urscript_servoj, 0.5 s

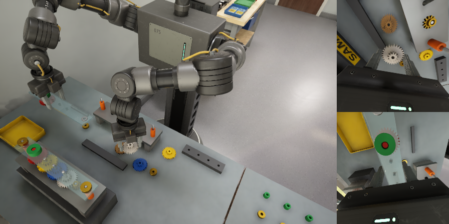R joints 122 20 -125 85 -70 31 -120, 589 -229 164, 0 0 -100, -100 -2 0, 49. L joints 112 11 -114 91 -70 21 40, 553 109 103, 1 0 -100, -78 63 0, 58. Torso joints 679. Base. Camera 880 427 774, -60 -32 -73, -53 84 7
servoj([2.1258, 0.3553, -2.1813, 1.4886, -1.2172, 0.5447, -2.0929]) # right
rq_move(141) # right
servoj([1.9596, 0.1934, -1.9926, 1.5798, -1.2250, 0.3709, 0.6913]) # left
rq_move(120) # left
set_torso([0.679])
set_base([0.000, 0.000, 0.0000])

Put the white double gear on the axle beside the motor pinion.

servoj([2.1240, 0.3555, -2.1807, 1.4906, -1.2156, 0.5414, -2.0906]) # right
rq_move(164) # right
servoj([2.0310, 0.1370, -1.8718, 1.8367, -1.2297, 0.3846, 1.5384]) # left
rq_move(144) # left
set_torso([0.681])
set_base([0.000, 0.000, -0.0003])
